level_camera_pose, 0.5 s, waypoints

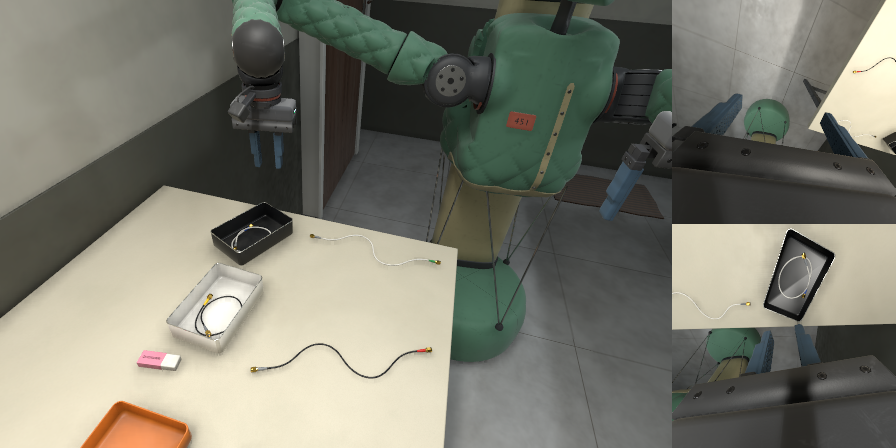R -120 379 674, 1 100 0, -100 1 9, 31. L 415 270 377, 0 100 0, -99 0 17, 110. Camera 1354, 2 62 78, 100 -4 0
R470595418501600500400501509031 L604568344500600500401500517110

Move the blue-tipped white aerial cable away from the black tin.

R454611403500600500400500503016 L604567344500600500401500517110
